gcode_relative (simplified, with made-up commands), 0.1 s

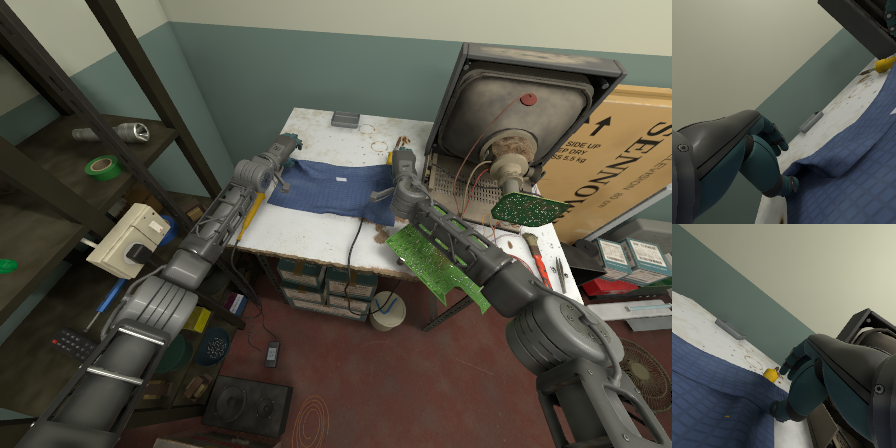R 834 -96 796, 64 -3 -77, 77 3 63, 42, tips 14 18 124, 21 75 125, 4 75 125, -12 74 122. L 851 236 796, 64 -3 -76, -73 28 -63, 42, tips 15 -18 124, 21 -75 125, 4 -75 125, -13 -75 122. Base. Head 8 55. Camera 231 10 1320, 57 8 -82, 14 -99 0

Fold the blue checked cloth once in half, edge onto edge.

T1 G91 G1 X0.0 Y0.0 Z0.0 A0.0 B0.0 C0.0 S41.1
T2 G91 G1 X0.0 Y0.0 Z0.0 A0.0 B0.0 C0.0 S40.2
